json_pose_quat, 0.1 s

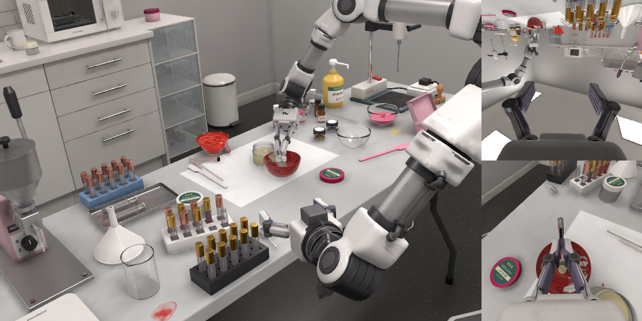R 551 -492 94, 42 72 -55, 87 -50 0, 6. L 686 51 239, 8 -99 -14, 100 8 1, 91. Camera 894 770 717, -16 -88 -45, -97 21 -8
{"right": {"position": [0.551, -0.492, 0.094], "rotation": [0.238, -0.762, -0.440, -0.411], "gripper": 0.006}, "left": {"position": [0.686, 0.051, 0.239], "rotation": [0.483, 0.513, 0.554, -0.443], "gripper": 0.091}}

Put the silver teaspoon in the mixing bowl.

{"right": {"position": [0.557, -0.482, 0.083], "rotation": [0.186, -0.805, -0.468, -0.314], "gripper": 0.000}, "left": {"position": [0.686, 0.052, 0.239]}}
